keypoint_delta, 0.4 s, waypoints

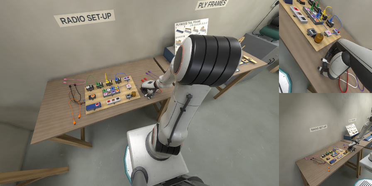R 64 715 490, 0 100 -5, -71 3 70, 6, tips 24 47 154, 25 88 156, 9 61 105, -14 57 94, -30 55 85. Base. Camera 715, 0 81 58, 100 0 0

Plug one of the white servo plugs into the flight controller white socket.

R500507498502501498496501505t500498502i500500501m500500500r500502498l500500499 B500500500
